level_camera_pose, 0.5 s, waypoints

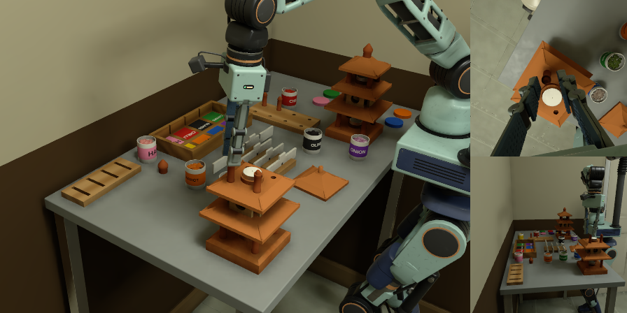R 12 511 894, -8 100 -2, -24 0 97, 30. Base. Camera 748, 2 51 86, 100 -4 0
R503628474492600498476500597030 B500500500

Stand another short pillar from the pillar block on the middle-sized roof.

R508621497493600498476500597033
